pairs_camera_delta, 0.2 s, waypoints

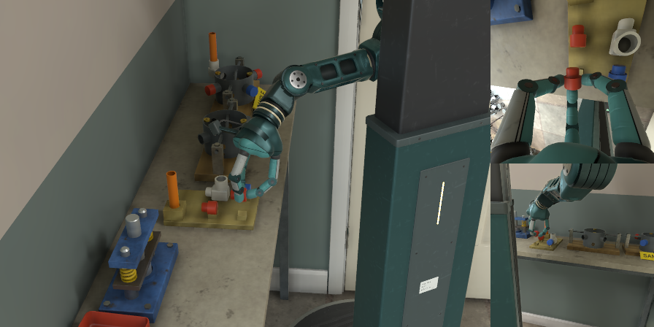R 2 62 1343, -21 94 28, 60 -10 79, 17, tips 0 -21 152, 20 12 152, -5 3 145. Base. Camera 812, -3 -86 -51

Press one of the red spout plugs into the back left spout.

position x=-4 y=-24 z=-8 rotation rx=+1.9 ry=-7.8 rz=-0.8 grip=-15 thumb thumb_x=+0 thumb_y=+20 thumb_z=-10 index index_x=-25 index_y=-15 index_z=-15 middle middle_x=+5 middle_y=-3 middle_z=-3
